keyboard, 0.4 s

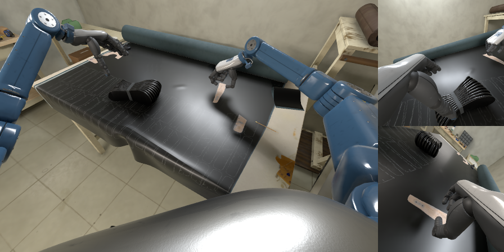R 201 549 809, -1 100 0, -92 -1 39, 29, tips 23 32 155, 23 102 156, 8 62 105, -14 58 93, -31 57 83. L -370 367 758, 40 91 4, -34 19 -92, 136, tips 21 15 175, 30 -147 177, 5 -149 178, -17 -149 172, -40 -147 146. Camera 588, 0 75 66, 100 0 0

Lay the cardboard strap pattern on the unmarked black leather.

R> r64 s1 x1 ring 0 -1 1 little 1 -1 1
